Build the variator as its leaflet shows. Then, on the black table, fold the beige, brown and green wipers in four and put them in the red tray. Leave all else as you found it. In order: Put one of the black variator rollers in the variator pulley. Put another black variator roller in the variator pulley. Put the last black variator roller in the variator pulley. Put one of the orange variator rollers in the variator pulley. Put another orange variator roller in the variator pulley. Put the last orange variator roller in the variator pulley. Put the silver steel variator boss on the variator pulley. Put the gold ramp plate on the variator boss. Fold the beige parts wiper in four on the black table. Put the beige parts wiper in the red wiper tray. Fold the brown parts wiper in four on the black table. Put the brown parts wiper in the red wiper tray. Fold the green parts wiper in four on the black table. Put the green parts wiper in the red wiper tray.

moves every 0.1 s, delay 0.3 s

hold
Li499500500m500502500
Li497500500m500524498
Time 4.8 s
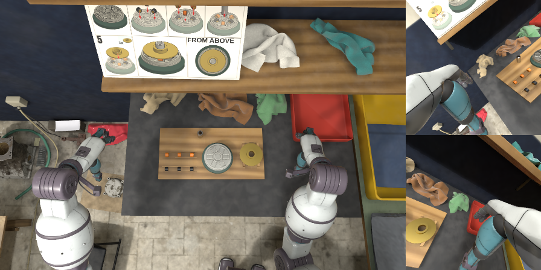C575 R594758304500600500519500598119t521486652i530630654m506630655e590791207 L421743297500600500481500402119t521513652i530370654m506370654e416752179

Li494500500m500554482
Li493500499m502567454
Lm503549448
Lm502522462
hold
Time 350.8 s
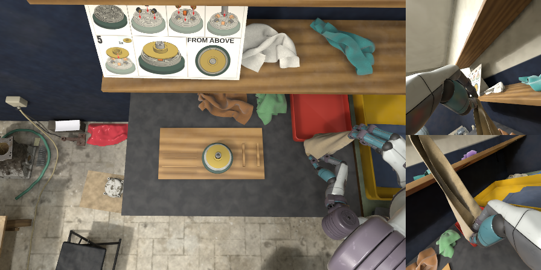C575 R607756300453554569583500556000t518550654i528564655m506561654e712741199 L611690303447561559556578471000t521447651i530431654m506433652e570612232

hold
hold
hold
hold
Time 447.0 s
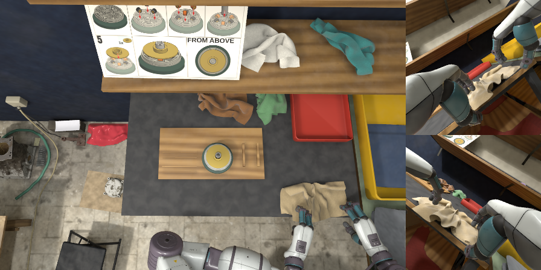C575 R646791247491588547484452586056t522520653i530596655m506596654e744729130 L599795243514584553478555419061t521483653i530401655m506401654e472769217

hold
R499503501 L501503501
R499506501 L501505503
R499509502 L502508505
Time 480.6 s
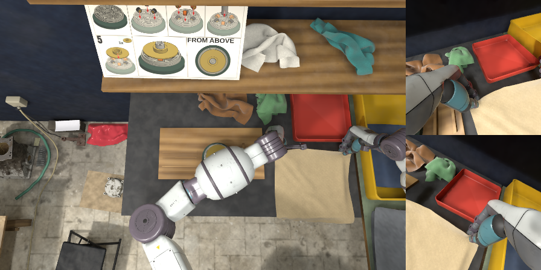C575 R648780312486593466499535594000t519551653i532561655m506565656e713729206 L582780312534589468501466406000t522451654i531437655m506440653e467732241

hold
hold
hold
hold
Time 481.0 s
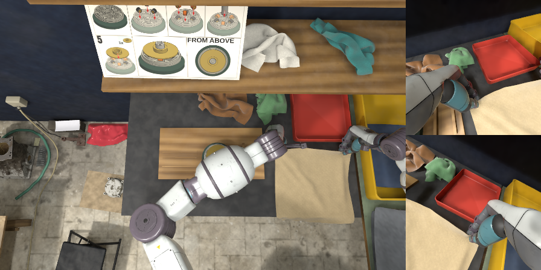C575 R648780312486593466499535594000t519551653i532561655m506565656e713729206 L582780313534589468501466406000t522451654i531437655m506440653e467732242

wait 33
L500500501
R501500501 Le499496501
L500500502
R500500502 L500499503
hold
L500500502
R500500501
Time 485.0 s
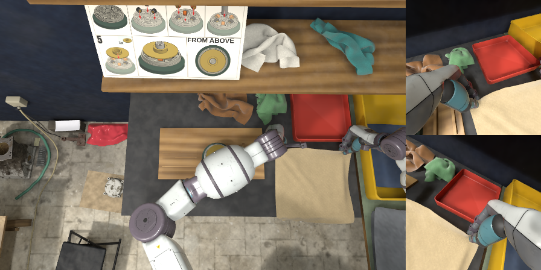C575 R648780312486593466499535594000t520551653i532561655m506565656e713729206 L583779313534589468501466406000t522451654i531437655m506440653e467731242

hold
hold
hold
hold
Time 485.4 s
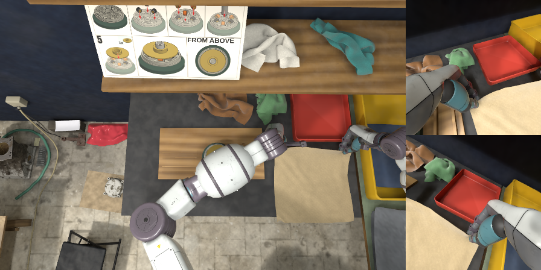C575 R648780313486593466499535594000t520551653i532561655m506565656e713729207 L582780314534589468501466406000t522451654i531437655m506440653e467731242

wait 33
R500499495501500500500 L500499494
R501499489502500500500 L500499488501500500500
R501498480503500500500 L500499479503500500500
R501497475503500500500 L501498473504501500500
R501498473504500500500 L501498470504501500500
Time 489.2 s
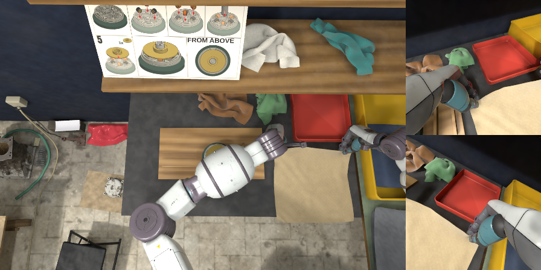C575 R648780312486593466499534594000t520551653i532561655m506565656e713729206 L583779313534589468501466406000t522451654i531437655m506440653e467731242

R502499473504500500500e520499475 L501499470504500500500
R502500472505500500500 L501500470505500500500
R502500471507500500500 L502500470507500499500e486501488
R501501469509500501500 L501501469509500500500
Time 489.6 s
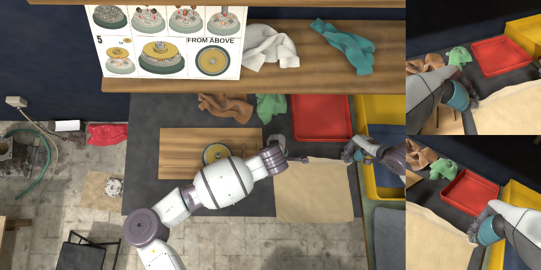C575 R649779302486595472499529596000t520551653i532561655m506565656e719730198 L583779303534590473500472404000t522451654i531437655m506440653e462732238

R501500469511500501500 L501501468511500500500
R501502468512500501500 L501501469512500500500
R501502468512500500500 L501503469512501500500
R501503469512500500500 L501504469512502502500e492507489
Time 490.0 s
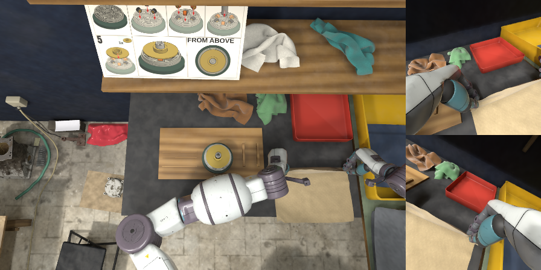C575 R649779291486597482499518598000t519551653i532561654m506565656e728730186 L583779291534593484501482402000t522451654i531437655m506440653e457733233

R500504470511499499500 L501505470513503503500e494507490
R500506470511498498500 L501505470513504505500e497509492
R499506471511498498500 L501506470513505506500e500511492
R499507471511498498500 L501507471513505507500e501511494
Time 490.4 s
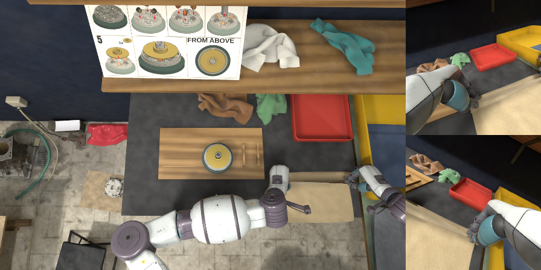C575 R649780279486599500499500600000t519551653i532561654m506565656e735731170 L583780279533595500499500400000t522451654i531437655m506440653e452736227

R499507472511497497500 L501508472514505508500
R499509473511497497500e508496470 L501508473514506508500
R499509475510497497500 L501509475513506507500
R499509477510498498500 L500510477513505505500
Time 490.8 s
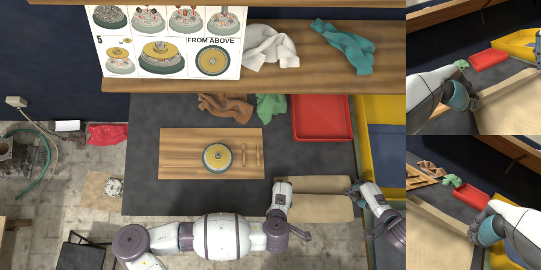C575 R649782268490598515496485599000t519551653i532561654m506564655e740731156 L583782268526595516492518402000t522451654i531437655m506440653e451740224

R500509479509498499500 L500511478512504503500
R501510480509498499500 L499511479512504503500e497511487
R500511481509498499500 L499511481512505503500e497509488
R500512482509498499500 L500512481513505502500e496510487
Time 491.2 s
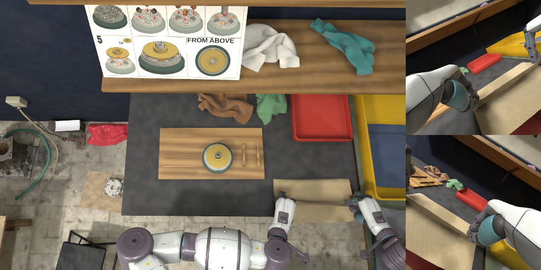C575 R649786259493596529492471595000t519551653i532561654m506564655e743730145 L584786259519593532483535408000t522451654i531437655m506440653e452746221

R500512483508499499500 L500512483512504502500
R501509487507499499500 L500510487510503501500
R501508491505499500500 L499508491507503501500
R501505495503499500500 L499506494505502501500
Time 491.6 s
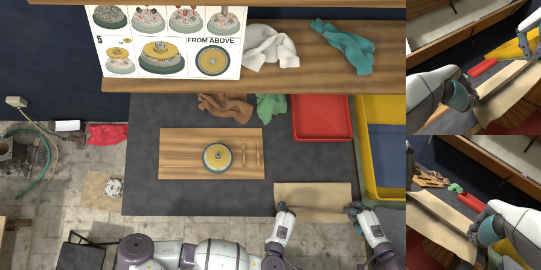C575 R649790252493591540489459591000t519551653i532560654m506564655e744730135 L583789251519587546476550417000t522451654i531437655m506440653e451750216

R500503497502500500500 L500503498503501501500
L500502499
hold
hold
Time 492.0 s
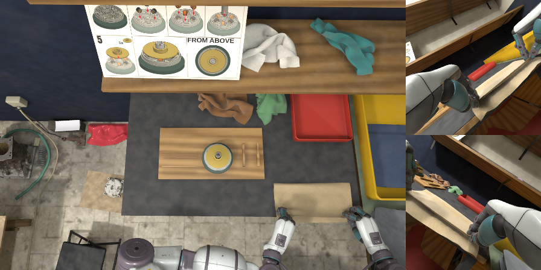C575 R649792249493589546488454588000t519551653i532560654m506564655e744731129 L583792248519582554473557423000t522451654i531437655m506440653e450753212

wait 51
R500500499
R500501498 L500501499
R501501497 L500501497
R501501496 L500501496
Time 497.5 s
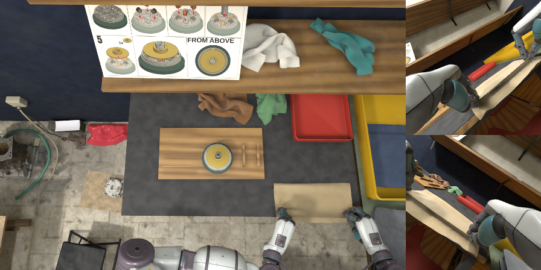C575 R649792248493588546488453588000t519551653i532560654m506564655e744731129 L583792248519582554472557423000t522451654i531437655m506440653e450754212

R500500496 L499500496
R500501496 L499501496
R500500497 L500501497
R500500498t504523491i497488494 L500500497
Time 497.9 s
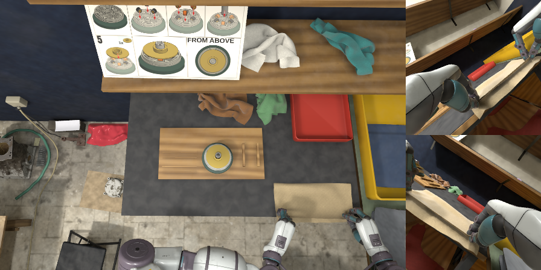C575 R649793247493588546488453588000t519551653i532560654m506564655e744731128 L584793247519582554472557423000t522451654i531437655m506440653e451754211

R500499499t504517494i497493496m500495496 Lt501482493i498510496m500501499
R501498499t503508498i498498499m500497498 L499498499t500490496i498503498m500499500
R501498499t502497500i499506500m500503499 L500498499t500500499i499493501m500493501
R501498498t503499500i499503500m500500499 L499497499t500497499i500494501m500496501
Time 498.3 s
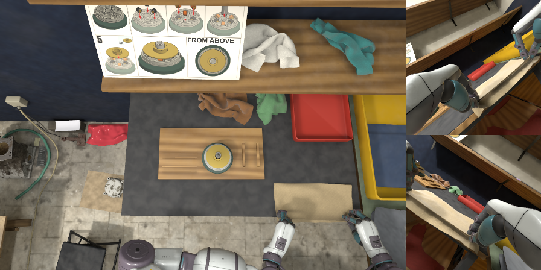C575 R649793246493588546488453588000t519551653i532561654m506564655e744730127 L583793246519582554472557423000t522451654i531437655m506440653e451755211

R501498497t503495500i498506500m500504500 L499498498t501499499i500494499m500493501
R501498497t502498500i498502500m500501500 L499498498t502497499i500491500m500498500
R500498497t501495499i499505499m500504500 L499499497t502502499i500488498m500496500
R500499497t500499500i500501500m500501500 L499499497t501501500i500493498m500499500
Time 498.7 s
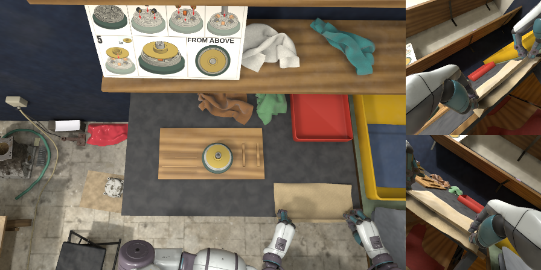C575 R649792246493588546488453588000t521549653i531567655m506566654e744730127 L583792245519582554472557423000t520452654i530436655m506435654e450755210

R500499497t499496500i501504500m500505500 L499499497t500505500i500498499m500496500
R500499498t499494500i501506500m500507500 L500499498t499507501i500499501m500493501
R500499499t500491500i500509500m500510500 L500499499t499510500i500496501m500490500
Rt500492500i500508500m500508500 Lt500510500i500494501m500491500
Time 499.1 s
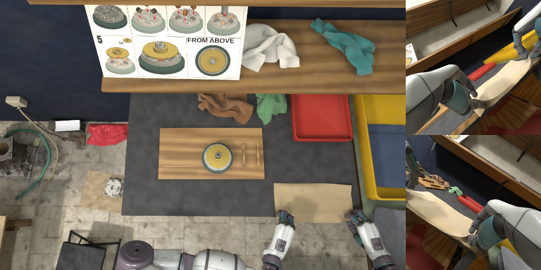C575 R649791244493588546488453588004t522546653i529571654m505569654e744729126 L583791244519582554472557423003t522452653i530425653m506431654e450755210

hold
hold
hold
R500496500t500497500i500502500m500503500 L500496500t500503500i500497500m500497500e500496503
